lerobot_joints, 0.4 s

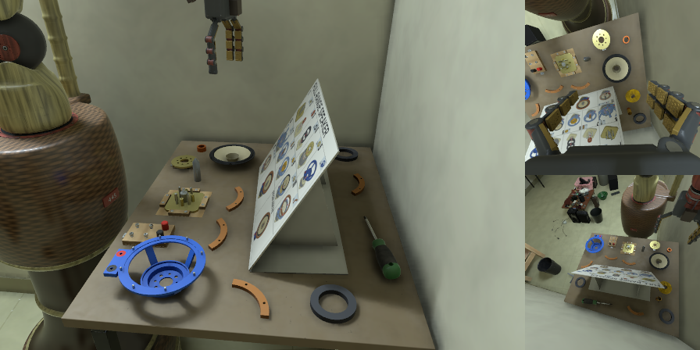R joints -33 1 19 108 0 51 33, 428 255 286, 0 0 -100, 0 100 0, 132. Torso joints 243. Camera 828 -681 539, -26 83 -49, 95 30 -1
{"j1.pos": -32.6, "j2.pos": 1.0, "j3.pos": 19.5, "j4.pos": 108.5, "j5.pos": 0.0, "j6.pos": 50.9, "j7.pos": 32.6, "grip.pos": 100, "t1.pos": 243.4}

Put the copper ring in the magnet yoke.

{"j1.pos": -33.3, "j2.pos": 0.7, "j3.pos": 19.7, "j4.pos": 108.9, "j5.pos": 0.0, "j6.pos": 50.6, "j7.pos": 33.4, "grip.pos": 70, "t1.pos": 243.4}
